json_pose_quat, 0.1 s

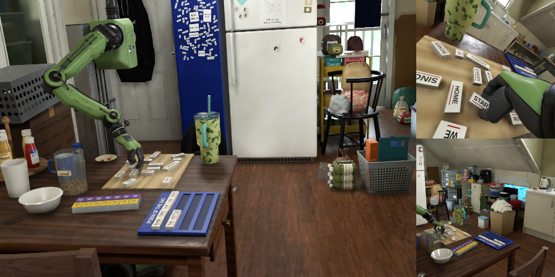R 270 -432 27, -1 0 -100, 91 -42 -1, 21, tips 15 29 124, 24 65 125, 6 65 125, -10 40 62. Base. Camera 1039 -2116 653, -24 93 -28, 97 23 -7
{"arm": {"position": [0.270, -0.432, 0.027], "rotation": [0.003, -0.844, -0.537, 0.003], "gripper": 0.021, "thumb": [0.015, 0.029, 0.124], "index": [0.024, 0.065, 0.125], "middle": [0.006, 0.065, 0.125], "ring": [-0.010, 0.040, 0.062]}, "base": [0.000, 0.000, 0.000]}

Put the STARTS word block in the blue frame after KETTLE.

{"arm": {"position": [0.269, -0.432, 0.038], "rotation": [0.008, -0.843, -0.537, 0.004], "gripper": 0.007, "thumb": [0.016, 0.041, 0.121], "index": [0.023, 0.058, 0.124], "middle": [0.006, 0.058, 0.123], "ring": [-0.010, 0.040, 0.059]}}
